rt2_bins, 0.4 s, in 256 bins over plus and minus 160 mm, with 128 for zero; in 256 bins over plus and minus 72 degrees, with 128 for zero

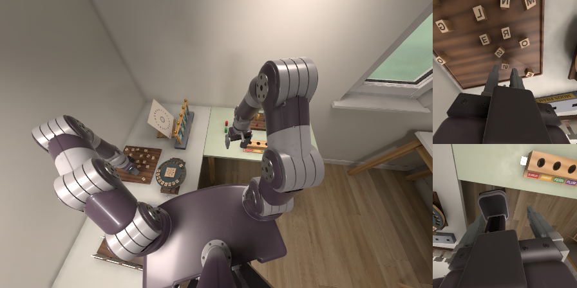R 357 -208 1009, 0 0 -100, 0 -100 0, 94. L 404 377 852, 0 0 -100, -71 -71 0, 27. Base. Camera 8 -15 1645, 50 -12 -86, -23 -97 0

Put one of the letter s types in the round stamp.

0 128 128 128 128 128 128 0 128 128 112 128 128 128 182 128 128 128
